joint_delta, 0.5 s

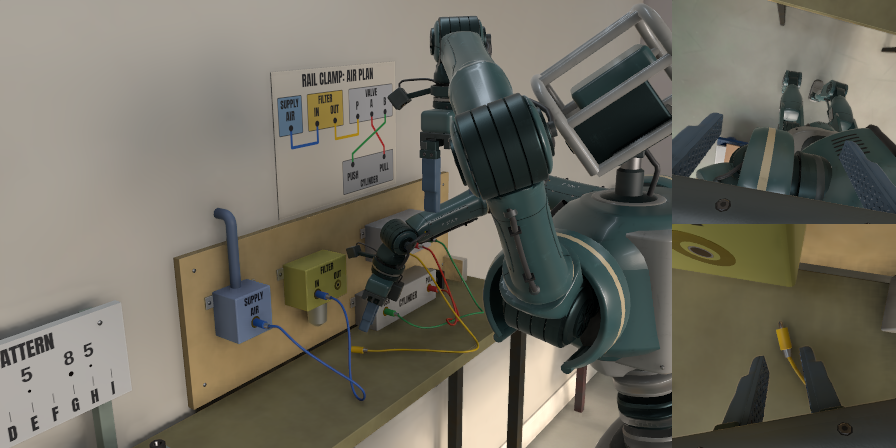R joints 95 22 -108 85 -98 59 -136, 567 -56 76, 32 13 -94, 39 -92 0, 31. L joints 10 137 47 115 -20 105 -127, 200 208 456, 0 0 -100, 0 -100 0, 110. Torso joints 438. Base. Camera -281 1034 677, 62 -73 -27, -77 -64 -3

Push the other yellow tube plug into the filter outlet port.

R490492498489494491494500
